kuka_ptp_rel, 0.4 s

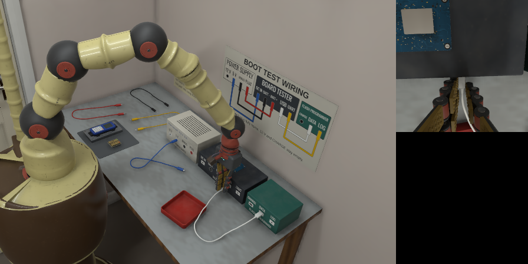R joints 20 27 37 78 -1 38 -31, 600 -207 53, -1 0 -100, 20 -98 0, 11. Torso joints 243. Base. Camera -38 -1038 1065, 42 69 -59, 88 -47 8

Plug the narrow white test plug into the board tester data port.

PTP_REL {A1 0.37, A2 -0.71, A3 0.32, A4 0.90, A5 -0.04, A6 -0.07, A7 -0.36}
GRIP(0.5)
SET_base({forward 0.2, left 0.1, turn_left 0.05})
